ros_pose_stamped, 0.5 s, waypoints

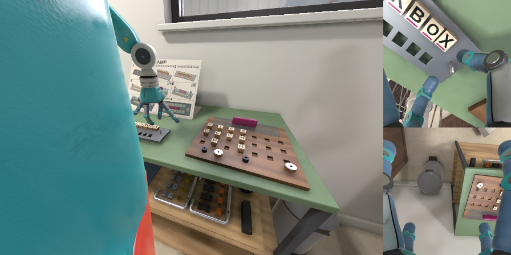R 449 -108 410, 0 0 -100, 0 100 0, 126, tips 0 -73 123, 72 0 123, 0 72 123, -72 0 123. L 224 532 71, 1 0 -100, 77 64 1, 34, tips 0 23 123, 96 0 109, 0 -24 123, -92 0 112. Base. Head 60 30. Camera 121 78 291, 43 75 -50, 87 -50 0
right_pose: {position: {x: 0.4495, y: -0.1078, z: 0.4100}, orientation: {x: 0.000, y: -1.000, z: -0.001, w: 0.002}}
right_gripper: {position: 0.1261}
right_thumb: {thumb_x: 0.0000, thumb_y: -0.0726, thumb_z: 0.1232}
right_index: {index_x: 0.0724, index_y: 0.0000, index_z: 0.1233}
right_middle: {middle_x: 0.0000, middle_y: 0.0724, middle_z: 0.1233}
right_ring: {ring_x: -0.0724, ring_y: 0.0000, ring_z: 0.1233}
left_pose: {position: {x: 0.2243, y: 0.5320, z: 0.0714}, orientation: {x: 0.423, y: 0.906, z: 0.003, w: 0.005}}
left_gripper: {position: 0.0341}
left_thumb: {thumb_x: 0.0000, thumb_y: 0.0235, thumb_z: 0.1235}
left_index: {index_x: 0.0961, index_y: 0.0000, index_z: 0.1087}
left_middle: {middle_x: 0.0000, middle_y: -0.0240, middle_z: 0.1232}
left_ring: {ring_x: -0.0924, ring_y: 0.0000, ring_z: 0.1119}
base: {forward: 0.0000, left: 0.0000, turn_left: 0.000}
head: {pan: 1.046, tilt: 0.524}

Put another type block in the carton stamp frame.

right_pose: {position: {x: 0.4499, y: -0.1077, z: 0.4099}, orientation: {x: 0.000, y: -1.000, z: -0.001, w: 0.003}}
left_pose: {position: {x: 0.3734, y: 0.4247, z: 0.0667}, orientation: {x: 0.438, y: 0.899, z: 0.001, w: 0.002}}
left_gripper: {position: 0.0347}
left_thumb: {thumb_x: 0.0000, thumb_y: 0.0234, thumb_z: 0.1235}
left_index: {index_x: 0.0958, index_y: 0.0000, index_z: 0.1094}
left_middle: {middle_x: 0.0000, middle_y: -0.0243, middle_z: 0.1231}
left_ring: {ring_x: -0.0943, ring_y: 0.0000, ring_z: 0.1100}
